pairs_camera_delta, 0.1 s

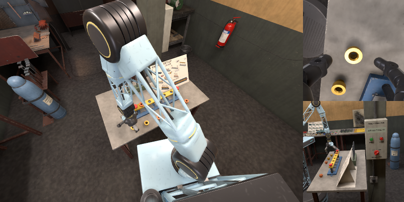R -155 200 915, 0 58 81, -62 -64 45, 84, tips 0 -55 176, 30 124 158, 0 53 178, -30 125 157. Camera 929, 0 -58 -82

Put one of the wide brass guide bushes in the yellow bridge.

position x=+1 y=+0 z=+0 grip=+1 thumb thumb_x=+0 thumb_y=+0 thumb_z=+0 index index_x=+0 index_y=+0 index_z=-1 middle middle_x=+0 middle_y=+0 middle_z=+0 ring ring_x=+0 ring_y=+0 ring_z=+0
